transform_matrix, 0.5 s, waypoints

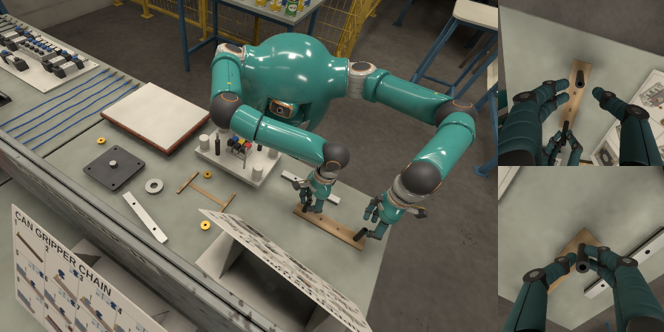R 491 88 63, 1 -1 -100, -94 -34 0, 11, tips 0 -14 146, 12 13 147, -12 14 147. L 568 249 116, 0 1 -100, 97 -24 0, 34, tips 0 26 146, 12 -25 147, -12 -25 146. Base. Camera 923 -121 765, -62 1 -79, -10 99 8
right matrix: 0.336 -0.942 0.008 0.491 -0.942 -0.336 -0.009 0.088 0.011 -0.004 -1.000 0.063; gripper: 0.011; thumb: 0.000 -0.014 0.146; index: 0.012 0.013 0.147; middle: -0.012 0.014 0.147
left matrix: 0.237 0.972 0.000 0.568 0.972 -0.237 0.006 0.249 0.006 -0.001 -1.000 0.116; gripper: 0.034; thumb: 0.000 0.026 0.146; index: 0.012 -0.025 0.147; middle: -0.012 -0.025 0.146
base: 0.000 0.000 0.000

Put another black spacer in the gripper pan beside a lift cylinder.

right matrix: 0.335 -0.942 0.008 0.491 -0.942 -0.335 -0.009 0.087 0.012 -0.004 -1.000 0.078; gripper: 0.000; thumb: 0.000 -0.005 0.142; index: 0.012 0.007 0.144; middle: -0.012 0.007 0.144
left matrix: 0.194 0.981 0.000 0.568 0.981 -0.194 0.006 0.250 0.006 -0.001 -1.000 0.109; thumb: 0.000 0.026 0.145; index: 0.012 -0.026 0.147
